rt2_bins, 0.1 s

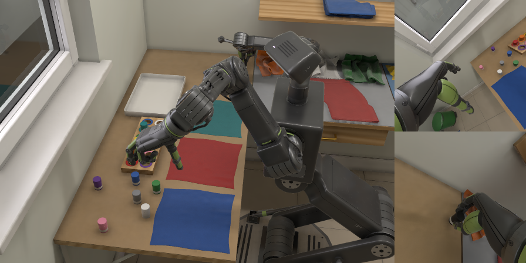R 282 -679 53, -2 -15 -99, -16 -98 15, 22, tips 15 29 124, 24 65 125, 6 66 125, -10 41 57, -22 41 51. L 348 474 394, 0 0 -100, -100 0 0, 96, tips 15 12 123, 23 -106 124, 6 -106 125, -10 -40 66, -22 -39 60. Base. Camera 52 1250 1141, 19 -76 -62, -97 -23 -1

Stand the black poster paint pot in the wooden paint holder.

0 134 139 133 127 128 135 236 128 128 128 128 128 128 128 128 128 127 129 127 128 128 128 128 128 128 128 128 128 0 128 128 128 128 128 128 128 128 128 128 128 128 128 128 128 128 128 128
